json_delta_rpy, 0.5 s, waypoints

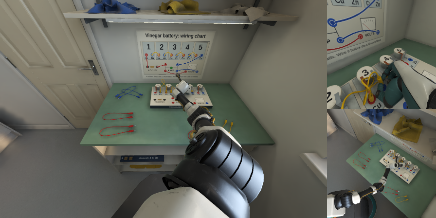R 426 -789 901, 54 -20 -82, -34 -94 0, 2, tips 18 34 107, 18 57 108, 6 45 63, -10 43 56, -22 42 51. Base. Head -50 45. Camera 51 -69 1484, 44 -54 -72, -77 -64 1

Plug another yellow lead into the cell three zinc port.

{"arm": {"rotation": {"roll": 0.1, "pitch": 0.1, "yaw": -0.5}, "grip": 0.00, "thumb": {"thumb_x": 0.3, "thumb_y": 5.1, "thumb_z": -2.0}, "index": {"index_x": 0.9, "index_y": -4.0, "index_z": -1.8}, "middle": {"middle_x": 0.0, "middle_y": 0.0, "middle_z": -0.1}, "ring": {"ring_x": 0.2, "ring_y": -0.3, "ring_z": 0.2}, "little": {"little_x": 0.0, "little_y": 0.0, "little_z": -0.7}}, "base": {"forward": 0.7, "left": -0.4, "turn_left": 0.0}}
